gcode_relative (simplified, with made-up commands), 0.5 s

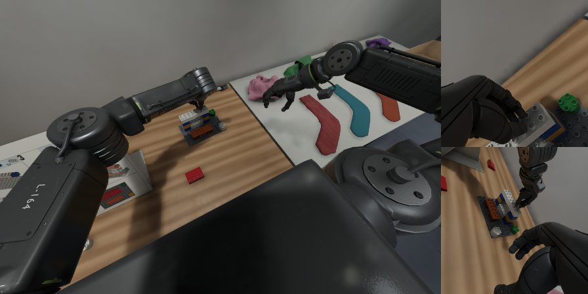R 366 -369 192, 0 0 -100, 76 65 0, 44, tips 13 11 104, 20 68 105, 5 68 105, -9 34 55, -18 32 50. L 568 -159 106, 0 0 -100, -100 -6 0, 3, tips 13 -31 104, 20 -47 105, 5 -47 105, -8 -34 56, -18 -33 51. Base. Camera 113 -33 559, 45 -22 -86, -45 -90 0

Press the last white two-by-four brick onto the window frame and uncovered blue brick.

T1 G91 G1 X-0.8 Y0.2 Z0.4 A0.0 B0.0 C0.0 S44.2
T2 G91 G1 X-0.7 Y-0.5 Z-18.0 A0.0 B0.0 C0.0 S3.0
